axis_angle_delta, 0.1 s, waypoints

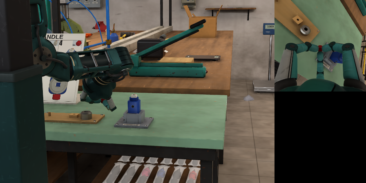R 465 -43 80, 76 18 -62, 32 -94 12, 11, tips 0 -14 136, 12 7 136, -11 6 136. Base. Camera -844 -527 393, 94 27 -20, 27 -96 -2

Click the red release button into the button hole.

position: -1.6 -4.3 0.1; rotation: -0.17 -0.98 -0.05 19.7; gripper: 0.0; thumb: 0.0 0.2 -0.2; index: -0.4 -0.3 -0.3; middle: 0.3 -0.2 -0.2
base: 0.0 0.0 0.0
